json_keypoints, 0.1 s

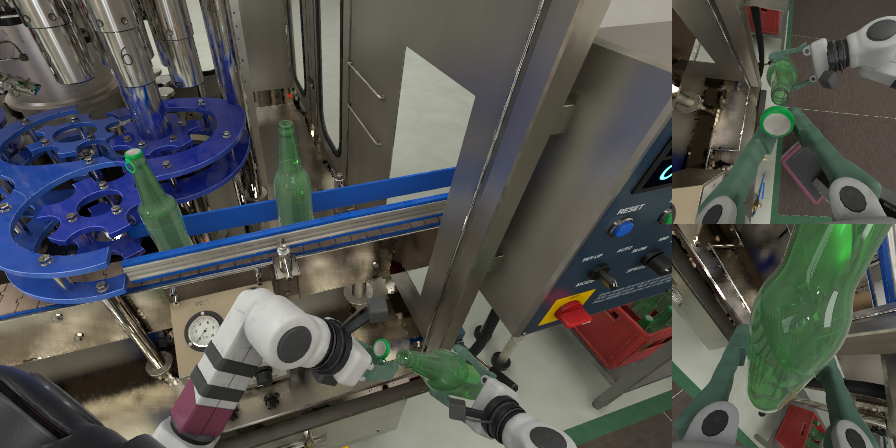R 494 -10 914, 53 68 -51, 78 -15 60, 78. L 378 98 1062, 46 -48 -75, -47 -85 25, 12. Head 29 43. Camera 125 40 1591, 64 35 -68, 48 -88 0
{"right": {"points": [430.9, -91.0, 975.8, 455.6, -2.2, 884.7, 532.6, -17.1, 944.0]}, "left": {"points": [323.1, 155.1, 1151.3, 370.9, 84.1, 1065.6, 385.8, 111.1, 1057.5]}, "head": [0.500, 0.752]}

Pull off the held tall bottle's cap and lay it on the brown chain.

{"right": {"points": [429.7, -91.2, 977.9, 458.7, -3.3, 889.6, 527.8, -16.7, 943.4]}, "left": {"points": [319.2, 157.7, 1155.7, 369.7, 91.4, 1068.7, 379.2, 108.7, 1063.5]}, "head": [0.501, 0.751]}
